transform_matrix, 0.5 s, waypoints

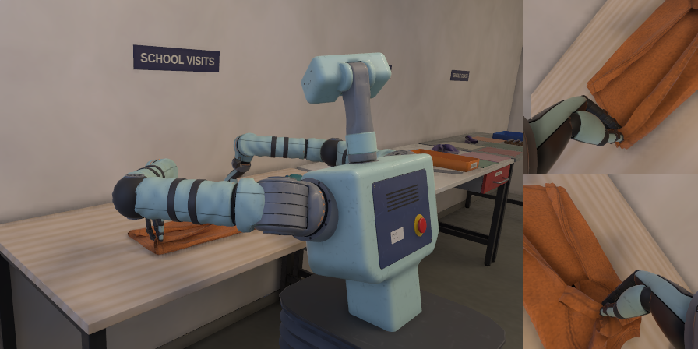R 655 -150 882, -34 -6 -94, 92 17 -34, 0, tips 11 34 106, 14 44 106, 3 42 106. L 608 182 845, -33 0 -94, -94 1 33, 0, tips 13 -32 106, 18 -43 106, 4 -45 106. Base. Camera -427 837 1336, 68 -70 -24, -71 -71 5
right matrix: -0.181 0.924 -0.337 0.655 0.984 0.171 -0.058 -0.150 0.004 -0.341 -0.940 0.882; gripper: 0.000; thumb: 0.011 0.034 0.106; index: 0.014 0.044 0.106; middle: 0.003 0.042 0.106
left matrix: -0.006 -0.942 -0.335 0.608 -1.000 0.006 0.000 0.182 0.002 0.335 -0.942 0.845; gripper: 0.000; thumb: 0.013 -0.032 0.106; index: 0.018 -0.043 0.106; middle: 0.004 -0.045 0.106
base: 0.000 0.000 0.000

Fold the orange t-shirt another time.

right matrix: -0.288 0.881 -0.374 0.669 0.958 0.266 -0.110 -0.151 0.003 -0.390 -0.921 0.840; thumb: 0.014 0.055 0.097; index: 0.016 0.030 0.100; middle: 0.004 0.035 0.102
left matrix: -0.005 -0.922 -0.387 0.612 -1.000 0.004 0.005 0.182 -0.003 0.387 -0.922 0.830; thumb: 0.015 -0.054 0.097; index: 0.016 -0.030 0.100; middle: 0.004 -0.038 0.103
